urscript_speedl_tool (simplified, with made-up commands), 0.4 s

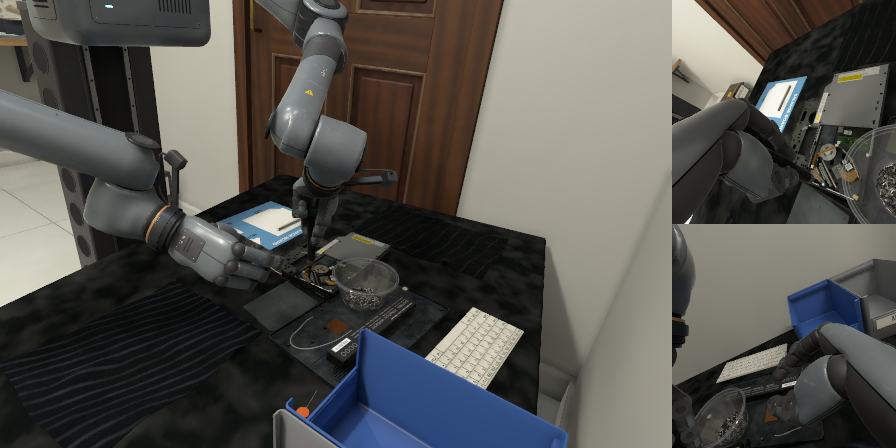R -75 318 516, 72 49 48, 55 0 -83, 8, tips 17 29 123, 25 64 125, 6 44 75, -13 40 67. L -15 339 650, -8 100 2, 26 5 -96, 7, tips 16 -34 123, 24 -57 124, 6 -59 124, -14 -43 56. Base. Camera 960, 3 44 90, 100 -7 0

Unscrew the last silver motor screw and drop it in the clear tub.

right: speedl(in_tool([0.000, 0.000, 0.000, 0.00, 0.00, 0.00]), a=5)
right: rq_move(234)
right: set_thumb([0.000, 0.000, 0.000])
right: set_index([0.000, 0.000, 0.000])
right: set_middle([0.000, 0.000, 0.000])
right: set_ring([0.000, 0.000, 0.000])
left: speedl(in_tool([0.001, 0.001, 0.005, 0.00, 0.00, 0.00]), a=5)
left: rq_move(255)
left: set_thumb([0.000, 0.000, 0.000])
left: set_index([0.000, 0.000, 0.000])
left: set_middle([0.000, 0.000, 0.000])
left: set_ring([0.000, 0.000, 0.000])
set_base([0.000, 0.000, 0.000])
